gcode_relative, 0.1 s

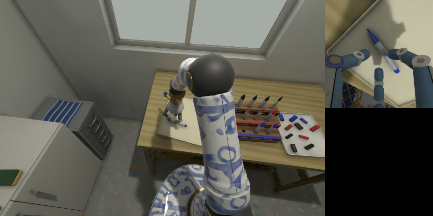R 487 158 59, 0 1 -100, 19 -98 -1, 36, tips 0 -26 147, 23 13 147, -22 13 147. Base. Camera 14 161 751, 61 8 -79, 13 -99 0

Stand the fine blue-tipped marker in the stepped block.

G91 G1 X-0.2 Y0.6 Z-7.8 A0.0 B0.0 C0.0 S36.1
